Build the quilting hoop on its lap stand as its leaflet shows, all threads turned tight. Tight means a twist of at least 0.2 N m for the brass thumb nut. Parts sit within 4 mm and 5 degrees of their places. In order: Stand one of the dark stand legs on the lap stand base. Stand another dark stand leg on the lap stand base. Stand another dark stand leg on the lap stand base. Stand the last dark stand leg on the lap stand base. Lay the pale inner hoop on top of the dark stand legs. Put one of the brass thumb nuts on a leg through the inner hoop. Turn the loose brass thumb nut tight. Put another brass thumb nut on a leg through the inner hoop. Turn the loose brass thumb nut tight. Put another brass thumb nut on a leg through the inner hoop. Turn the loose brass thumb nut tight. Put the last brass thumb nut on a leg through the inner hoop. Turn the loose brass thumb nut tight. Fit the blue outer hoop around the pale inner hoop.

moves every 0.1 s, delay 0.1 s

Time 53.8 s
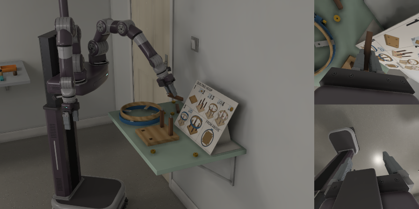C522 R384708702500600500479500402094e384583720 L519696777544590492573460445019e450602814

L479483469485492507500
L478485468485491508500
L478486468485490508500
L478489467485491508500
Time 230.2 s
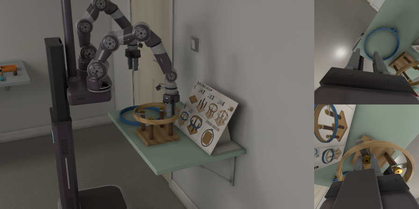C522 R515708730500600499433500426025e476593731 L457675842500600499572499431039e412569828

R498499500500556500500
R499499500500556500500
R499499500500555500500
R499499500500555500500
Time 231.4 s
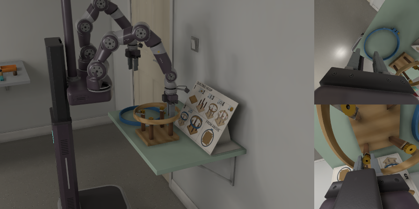C522 R515708730501600499473501596034e476593731 L457675842500600499572499431039e412569828

R499499500500462500500
R499499500500449500500
R499499500500443500500
R498500500500442500500
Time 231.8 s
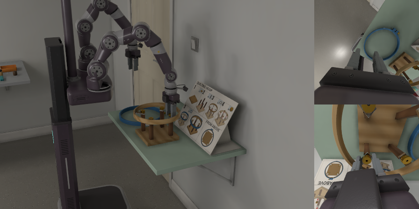C522 R515708730501600499434501575033e476593731 L457675842500600499572499431039e412569828

R498500500500442500500
R499499500500441500500
R499499500500441500500
R499499500500442500500
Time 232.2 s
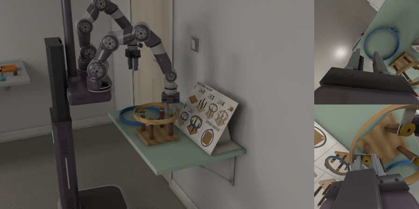C522 R515708730501600499401501490033e476593731 L457675842500600499572499431039e412569828

R499499500500442500500
R499499500500442500500
R499499500500442500500
R499499500500442500500
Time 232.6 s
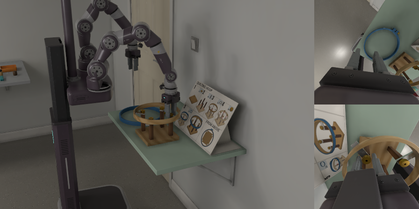C522 R515708730501600500433500426033e476593731 L457675842500600499572499431039e412569828

R499499500500442500500
R499499500500442500500
R499499500500442500500
R499499500500442500500
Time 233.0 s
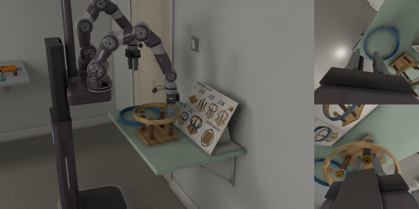C522 R515708730500600500510500401033e476593731 L457675842500600499572499431039e412569828

R499499500500442500500
R499499500500442500500
R499499500500442499500
R499499500500442499500
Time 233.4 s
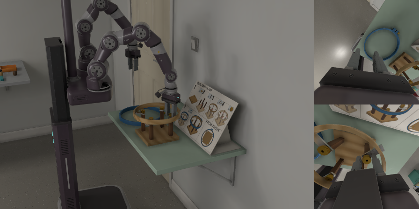C522 R515708730500600500586500450033e476593730 L457675842500600499572499431039e412569828

R499499500499442500500
R499499500499442500500
R499499500500442500500
R499499500500442500500
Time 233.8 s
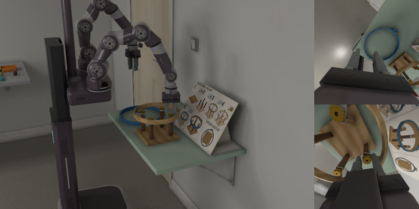C522 R515708730500600499598500520033e476593731 L457675842500600499572499431039e412569828

R499499500500442500500
R499499500500443500500
R499499500500453500500
R499499500500466500500
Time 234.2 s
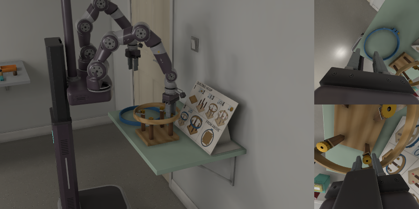C522 R515708730500600499551501586033e476593731 L457675842500600499572499431039e412569828

R499499500501482500500
hold
R499499500500499499500
hold
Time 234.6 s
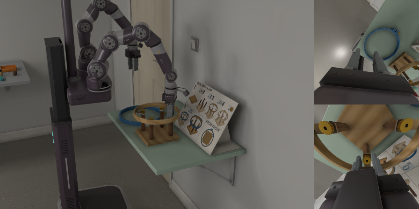C522 R515708730500600500521500598033e476593730 L457675842500600499572499431039e412569828

hold
R499499500500512500467
R499500500500526500500
R499500500500541500500
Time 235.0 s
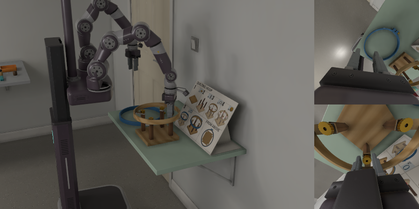C522 R515708730501600499527500596024e476593731 L457675842500600499572499431039e412569828

R499500500500551500500
R499500500500557500500
R499500500500558500500
R499500500500558500500
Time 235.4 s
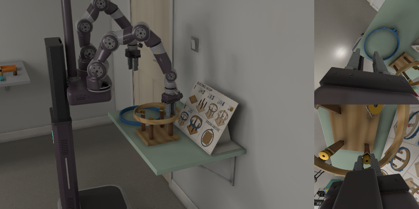C522 R515708730501600499581500558025e476593731 L457675842500600499572499431039e412569828

R499500499501558500500
R499500499501558500500
R498500499500558500500
R498500500500558500500
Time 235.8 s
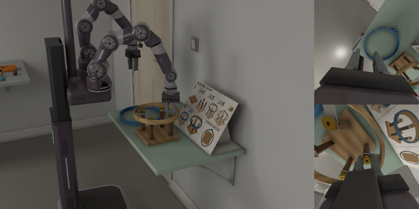C522 R515708730501600500598499479025e476593731 L457675842500600499572499431039e412569828

R498500500500559500500
R498500499500559500500
R498500499501558501500
R498500500501558501500
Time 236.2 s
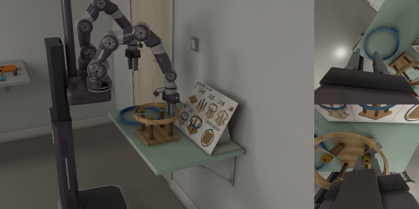C522 R515708730501600499549499413025e476593731 L457675842500600499572499431039e412569828

R498500500500558501500
R498500500500558500500
R498500500500558500500
R499500500500558500500
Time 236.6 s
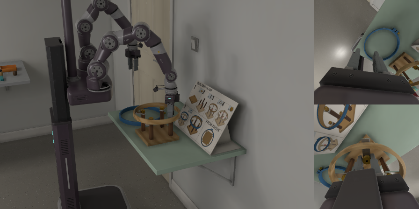C522 R515708730501600499469500405025e476593731 L457675842500600499572499431039e412569828

R499500500501558500500
R499500500500559500500
R499500500500559500500
R499500500500558500500
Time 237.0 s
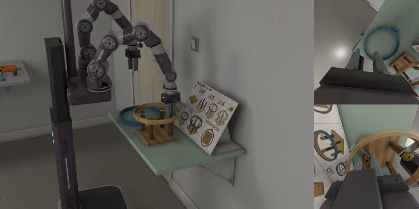C522 R515708729501600499408500460025e476593731 L457675842500600499572499431039e412569828

R499500500500558500500
R499500500500558500500
R499500500500558500500
R499500500501558500500
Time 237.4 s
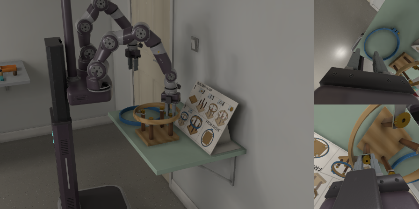C522 R515708730501600499409501541025e476593731 L457675842500600499572499431039e412569828

R499500500501557500500
R499500501500547500500
R499500501500532500510
R499500500500507500508
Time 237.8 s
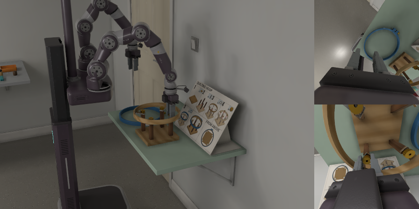C522 R515708730501600499469501595025e476593731 L457675842500600499572499431039e412569828

R499500500500483500500
R500499500500461500500
R500498500500448500500
R499498500500443500500
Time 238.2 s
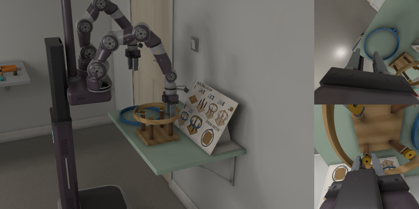C522 R515708730500600499449501586033e476593731 L458675842500600499572499431039e412569828

R499499500500442500500
R499499500500442500500
R499499500500442500500
R499499500500442500500
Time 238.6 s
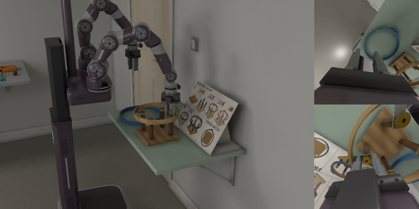C522 R515708730501600499402501521033e476593731 L457675842500600499572499431039e412569828

R499499500500442500500
R499499500500442500500
R499499500500442500500
R499500500500442500500
